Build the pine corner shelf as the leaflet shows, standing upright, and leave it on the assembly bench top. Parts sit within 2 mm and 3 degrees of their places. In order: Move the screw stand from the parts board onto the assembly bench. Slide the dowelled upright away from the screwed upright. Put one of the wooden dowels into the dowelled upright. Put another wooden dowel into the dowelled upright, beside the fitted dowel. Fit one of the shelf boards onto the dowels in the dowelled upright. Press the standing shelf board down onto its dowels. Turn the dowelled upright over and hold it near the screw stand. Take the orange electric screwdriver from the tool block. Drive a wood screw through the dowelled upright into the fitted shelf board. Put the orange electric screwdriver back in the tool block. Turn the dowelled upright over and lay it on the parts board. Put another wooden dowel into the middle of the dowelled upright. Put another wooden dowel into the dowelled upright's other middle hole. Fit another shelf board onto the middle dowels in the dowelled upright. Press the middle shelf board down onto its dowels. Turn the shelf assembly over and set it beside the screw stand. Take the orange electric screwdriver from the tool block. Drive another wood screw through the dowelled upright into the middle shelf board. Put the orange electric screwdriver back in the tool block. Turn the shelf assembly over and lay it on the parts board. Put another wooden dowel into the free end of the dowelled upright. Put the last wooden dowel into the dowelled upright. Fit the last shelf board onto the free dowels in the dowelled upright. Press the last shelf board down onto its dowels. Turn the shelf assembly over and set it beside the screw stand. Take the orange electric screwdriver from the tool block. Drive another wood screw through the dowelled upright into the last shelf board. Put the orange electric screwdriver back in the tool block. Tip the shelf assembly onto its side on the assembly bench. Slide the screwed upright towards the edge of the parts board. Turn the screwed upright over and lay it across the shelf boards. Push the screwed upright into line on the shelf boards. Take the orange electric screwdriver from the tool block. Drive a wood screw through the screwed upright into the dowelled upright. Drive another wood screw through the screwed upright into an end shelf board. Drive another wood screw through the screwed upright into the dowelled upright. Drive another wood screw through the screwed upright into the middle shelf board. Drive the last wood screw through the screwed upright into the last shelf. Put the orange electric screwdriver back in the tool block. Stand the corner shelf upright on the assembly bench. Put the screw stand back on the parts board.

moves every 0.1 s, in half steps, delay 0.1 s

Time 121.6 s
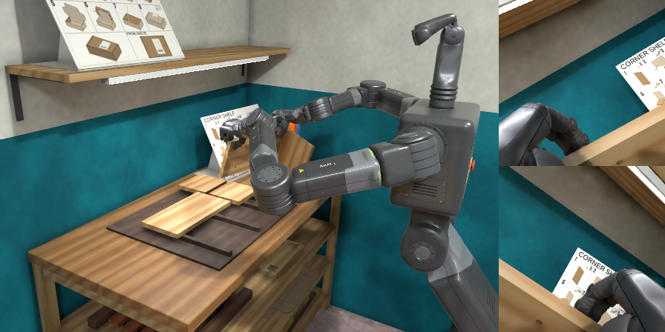C520 R525607630463589528437454562009t515535623i524560624m506559624r490543555l478542551e618570653 L490607596483587547562546437009t514465623i523440623m506442625r490457556l478458551e519599482

R488496477 L489498480 B498487502
R487494479 L488498483 B499487501
R487494481 L490496484 B499488501
R490496482 L490498484 B499489502
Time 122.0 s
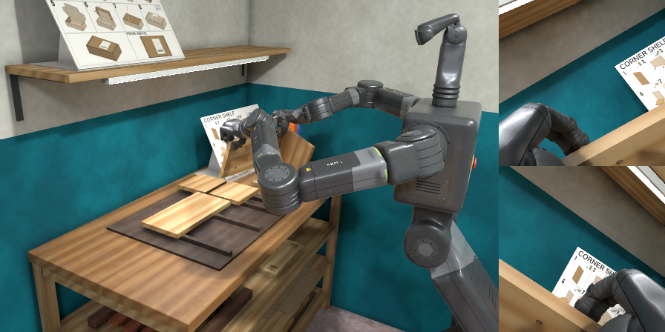C520 R525607630463589528437454563009t515535623i524560624m506559624r490543555l478542551e616571655 L490608596483587547562546437009t514465623i524440623m506441625r490457556l478458551e522599482

R492496482 L491498486 B498490502
R492494482e481496488 L492496484 B499490502
R492494484e482494489 L493496486e499494490 B499491501
R493494486e483494487 L494496489500502500500 B499492501
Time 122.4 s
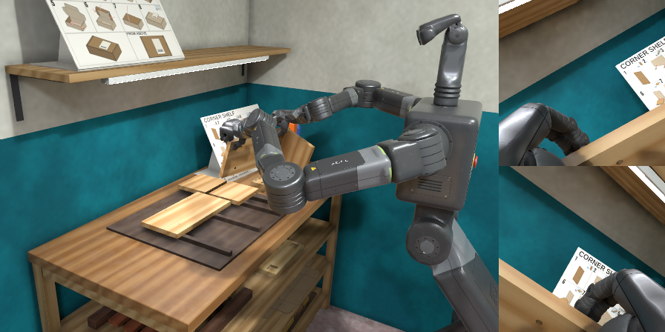C520 R525607630463589528437454562009t515535623i524560624m506559624r490543555l478542551e615571656 L490608596483587547562546437009t514465623i524440623m506441625r490457556l478458551e525598482

R492494488500502500500 L493496492 B499492501
R495496487 L497498491 B499493501
R496498489 L497500492 B499494501
R497496491 L498496494 B499495500
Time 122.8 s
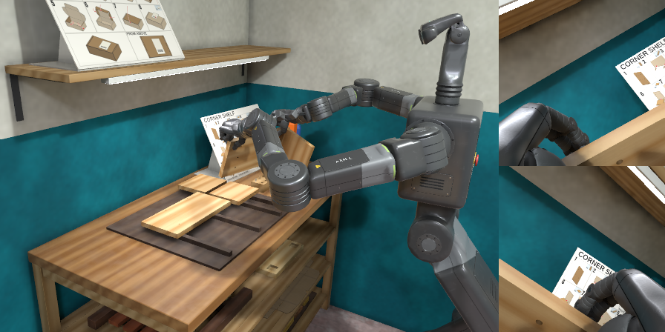C520 R524607630463589528437454563009t515535623i524560624m506559624r490543555l478542551e613570657 L490608596483587547562546437009t515465623i524440623m506441625r490457556l478458551e527597482

R497494491 L498496494 B499495500
R498494494 L501498496 B500496501
R499496496 L501498497
R499496496 L501498497 B500499500
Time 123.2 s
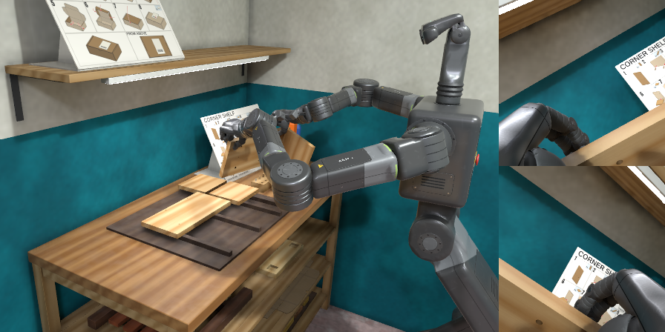C520 R525607630463589528437454563009t515535623i524560624m506559624r490543555l478542551e613570658 L490607596483587547562547437009t515465623i524440623m506441625r490457556l478458551e529597483

hold
hold
hold
hold
